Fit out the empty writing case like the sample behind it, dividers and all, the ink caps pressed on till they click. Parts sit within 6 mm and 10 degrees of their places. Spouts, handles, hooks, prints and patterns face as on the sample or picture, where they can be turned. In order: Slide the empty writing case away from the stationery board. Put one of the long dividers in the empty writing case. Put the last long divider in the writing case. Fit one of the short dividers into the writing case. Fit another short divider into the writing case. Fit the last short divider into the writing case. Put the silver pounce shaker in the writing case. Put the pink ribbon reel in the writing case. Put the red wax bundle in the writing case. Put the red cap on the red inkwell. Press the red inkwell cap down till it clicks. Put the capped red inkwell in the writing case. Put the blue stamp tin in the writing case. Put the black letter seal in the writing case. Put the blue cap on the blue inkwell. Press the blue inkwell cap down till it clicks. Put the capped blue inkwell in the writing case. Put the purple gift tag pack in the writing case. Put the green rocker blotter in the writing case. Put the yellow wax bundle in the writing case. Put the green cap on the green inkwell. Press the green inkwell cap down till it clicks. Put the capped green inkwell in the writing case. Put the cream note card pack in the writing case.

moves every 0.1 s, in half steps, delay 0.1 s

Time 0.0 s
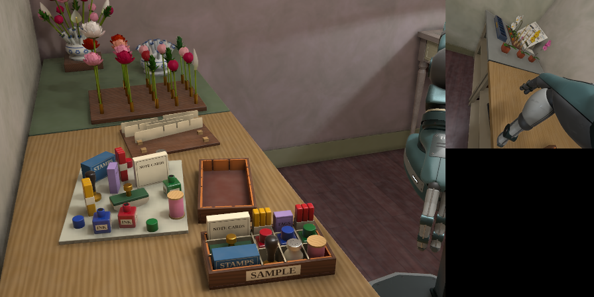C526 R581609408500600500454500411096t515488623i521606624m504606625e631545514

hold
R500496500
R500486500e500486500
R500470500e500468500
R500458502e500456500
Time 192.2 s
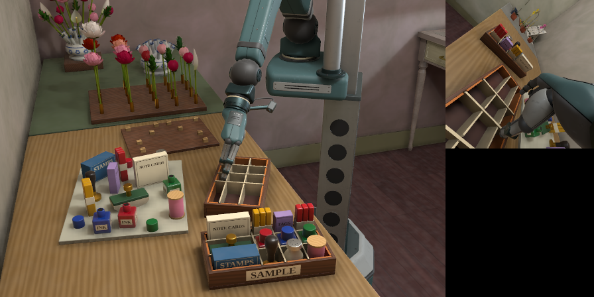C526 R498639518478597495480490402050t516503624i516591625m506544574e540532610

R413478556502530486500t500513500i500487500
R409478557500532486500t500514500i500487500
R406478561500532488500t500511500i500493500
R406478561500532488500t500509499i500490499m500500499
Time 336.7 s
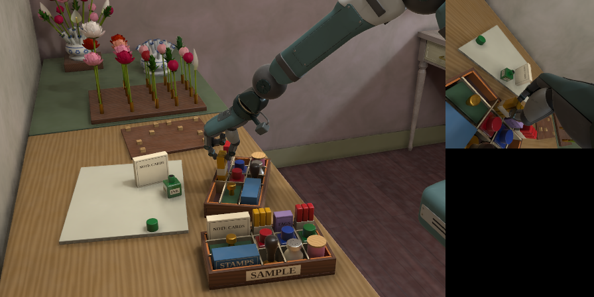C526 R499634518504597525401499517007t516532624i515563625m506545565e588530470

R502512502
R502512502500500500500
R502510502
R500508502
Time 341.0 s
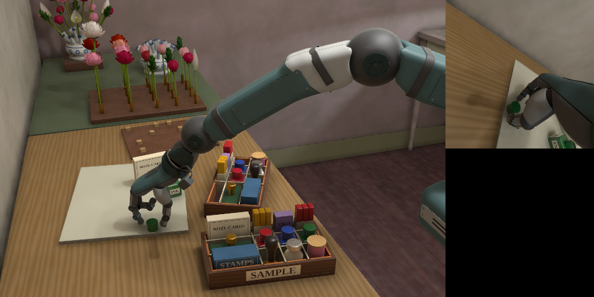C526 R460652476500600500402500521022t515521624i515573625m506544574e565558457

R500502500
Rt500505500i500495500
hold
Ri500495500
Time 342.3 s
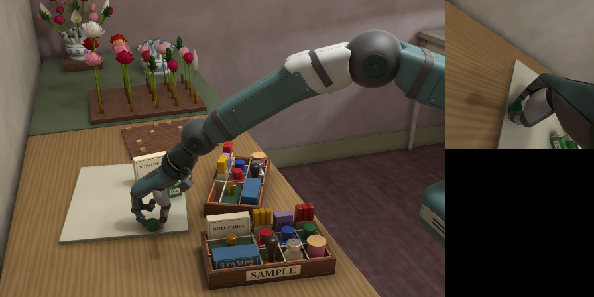C526 R459652476500600500402500521011t515528624i516564625m507544571e565558457

Rm500500497
Rm500500497
hold
R502496502m500500497
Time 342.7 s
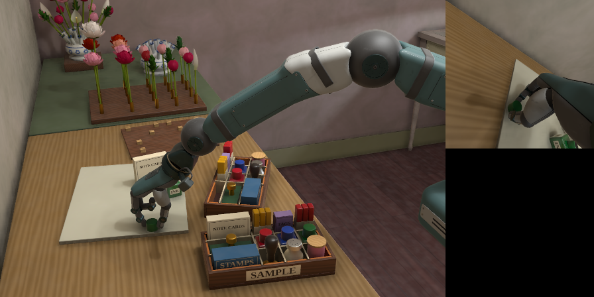C526 R459652476500600500402500521011t515528624i516564625m507544567e565558457

R504478515500502500500
R507460531500506500500
R513456561500510500500t502510498m500500497
R519458586500514500500
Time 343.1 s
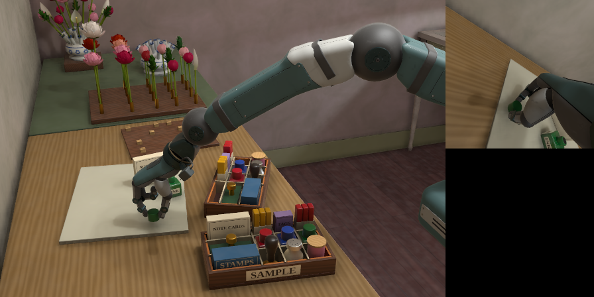C526 R461646483500600500403500525011t515528624i516564625m507544565e567555460

R521462600500516500500
R523462601500516500500
R521464592500514500500
R518472582500512500500
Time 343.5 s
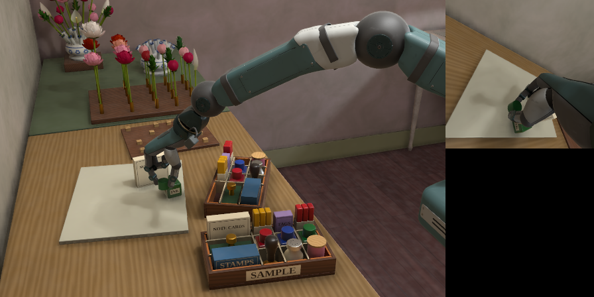C526 R466638504499600500407500536011t516528624i516564625m507544563e571552468

R513488559500508500500
R509504536500504500500
R504506517
R501504506500500500500
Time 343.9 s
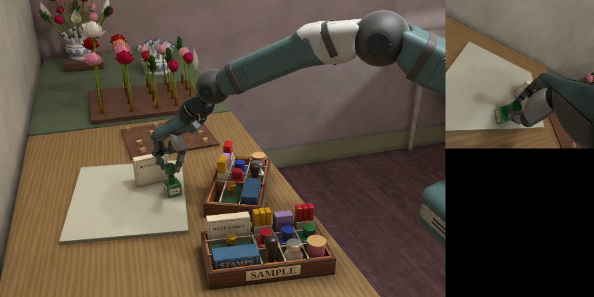C526 R467637512500600500408500540011t516528624i516564625m507544563e572553471

R502500502
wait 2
R500500500500500500500
R500502500
R500506500498502500500
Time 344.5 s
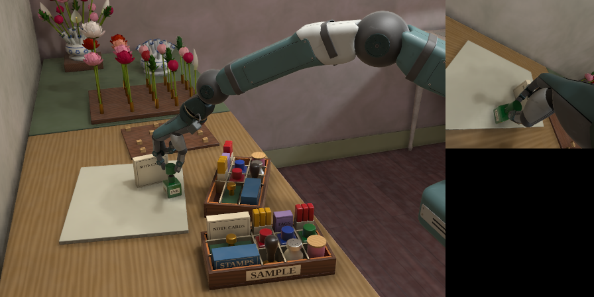C526 R467637513500600500408500540011t516528624i516564625m507544563e572554471

R500508500
R502508500
R502508500500502502500
R500508500
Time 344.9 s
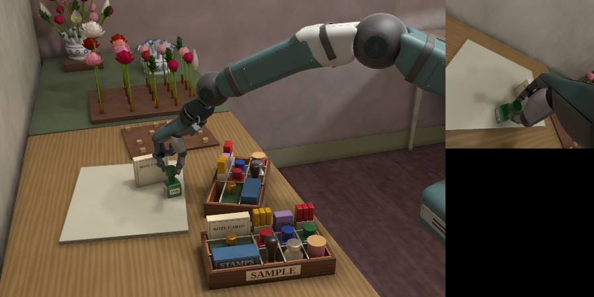C526 R468639513500600499409500541011t516528624i516564625m507544563e571554472

R500510500500500500500
R500510500
R500510500
R500510500
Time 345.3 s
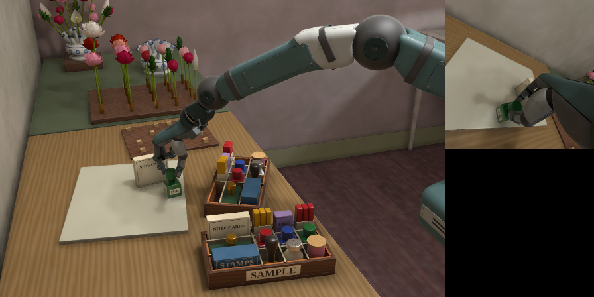C526 R467641513499600499409500541011t516528624i516564625m507544563e571556472

R500510500
R500508500
R500506500
hold
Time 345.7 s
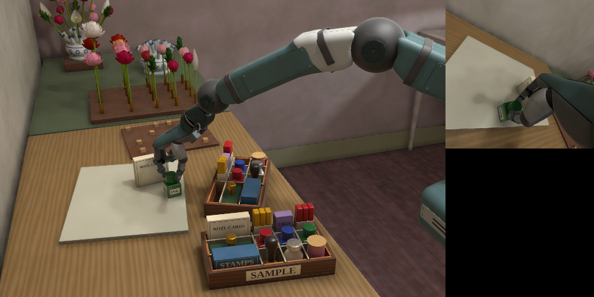C526 R467643513499600499409500541011t516528624i516564625m507544563e570557472

hold
Rt501508498i500493498m500501500
Rt501503499i500498499m500501500
Rt500499500i500501500m500499500
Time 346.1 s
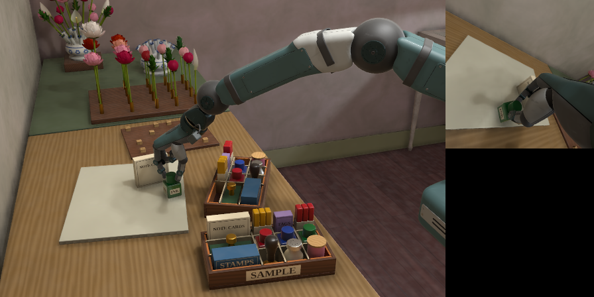C526 R467643513499600499409500541012t515528624i515564625m507545563e570557472

Rt500497500i501503500m500499500
Rt500496500i501504500
hold
Ri500503500m500500503
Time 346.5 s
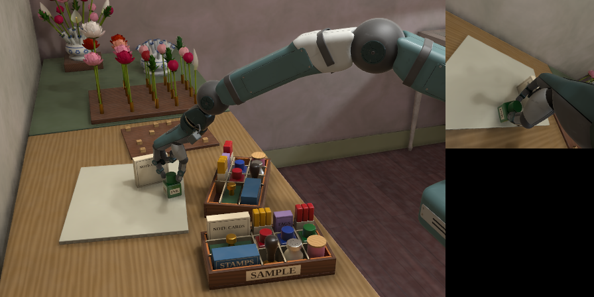C526 R467643513499600499409500541017t515524624i516568625m507544563e570557472

Rt500499500i499502500m500499506
R502498500m500499507
R502486500m500500506
R500474500m500501505
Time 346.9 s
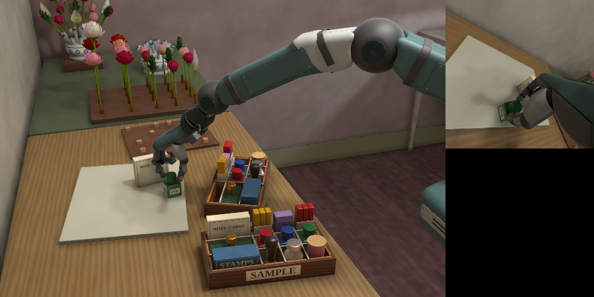C526 R468642513499600499409500541018t515524624i516570625m507543570e571556472

R498476502m499501504
R497484504
hold
Rm500500501
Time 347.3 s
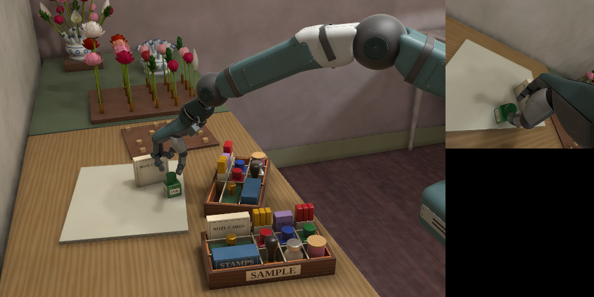C526 R467638513499600499409500541019t515523624i516570625m506544574e571555472

hold
Rt500504500i500496500
hold
Rt500504500
Rt500504500i500496500
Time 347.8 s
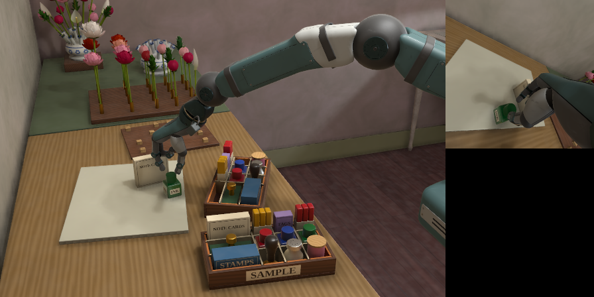C526 R467638513499600499409500541013t515527624i516567625m506543574e571555472

hold
Rt500503500i500496500
Rt500503500i500496500
Rt500503500i500496500
Rt500503500i500496500
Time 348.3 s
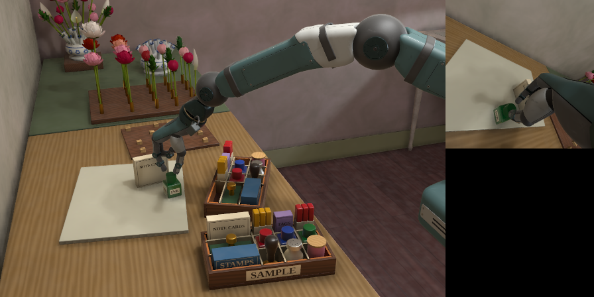C526 R467638513499600499409500541007t516531624i516562625m506544574e571555472

Rt500503500i500496500
Rt499504500i500496500
Ri500495500
Rt500504500i501495500
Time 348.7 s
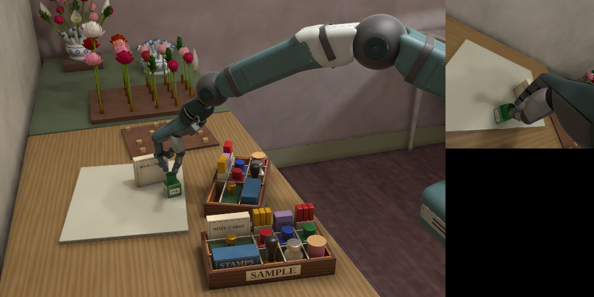C526 R467638513499600499409500541001t515535624i516558625m506544574e571555472

Rt500504500i501495500
Rt500504500i501495500
Rt500504500
R500502500t500504500
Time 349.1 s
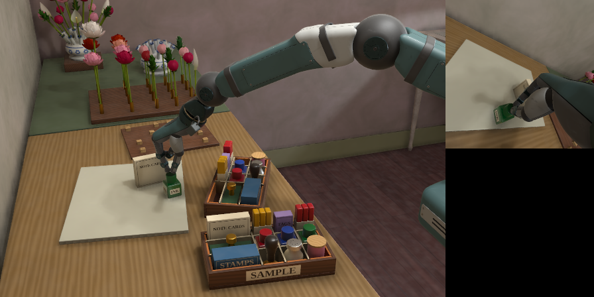C526 R467638513499600499409500541000t515539624i517553626m506544574e571555472

R500506500t500502499i500496499
R500510500t500504498i500494498m500500498
R502514500t501506498i501492498m500500497
R502520500t501510497i502489496m500500497
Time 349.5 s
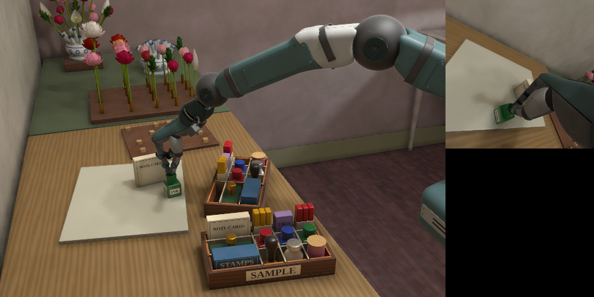C526 R467639513499600499409499541000t515540624i517551626m506544573e571555472

R502526498t501511497i502488496m500500497
R502528498t501509497i501491497m500500497
Rt501507498i501495498m500500497
Rt502512496i502489496m500500497
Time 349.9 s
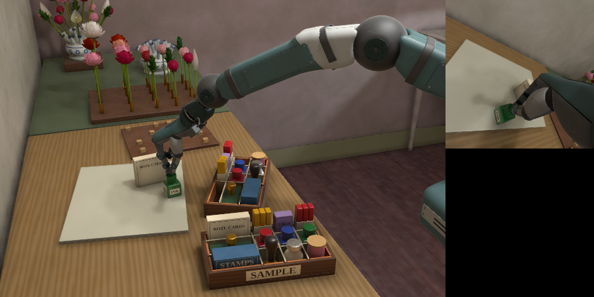C526 R467639513498600500409499541000t515541624i517550625m506544569e571556472

Rt501509498i501492497m500500497
Rt501506498i501494498
R504532501t501506499m501500500
R504538501t501503499i500498499m500500503
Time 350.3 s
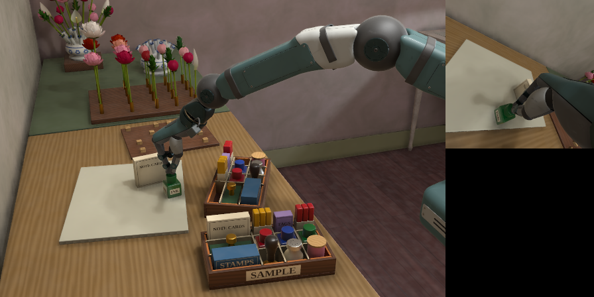C526 R467639513498600500409499541000t514541624i517550625m506544566e571556472

R504542501t501505499i501496499m500500504
hold
Rt502511497i502489496m500500501
Ri502487496m500500497
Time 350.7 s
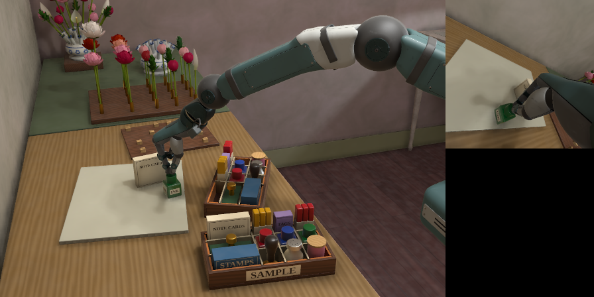C526 R467639513498600500409498541000t514542624i517552626m506544570e571556472

hold
R502534502i502488496m500500497
R500520502t502506498i501492497m500500497
R500508502m500501499
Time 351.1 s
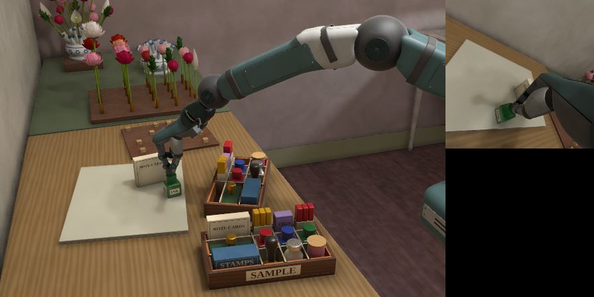C526 R467639513498600499409499541000t514543624i518551626m506544567e571556472

R500498502
R500494502t501504499i500496499m500500501
Rt501496500i499506501m500499504
Rt501486500i498517501m500499507
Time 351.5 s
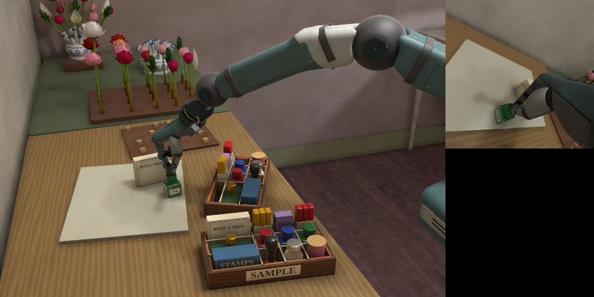C526 R467638513499600499409500541000t514540625i517550625m506544566e571555472

Rt501483500i498518500m500500507
Ri498516499m500500505
hold
hold
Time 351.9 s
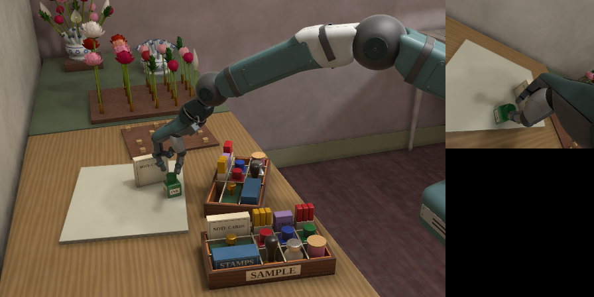C526 R467638513499600499409500541017t515524625i515568626m506544574e571555472

Ri500502500
hold
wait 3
R502502500496506501500
R504504501491514505500
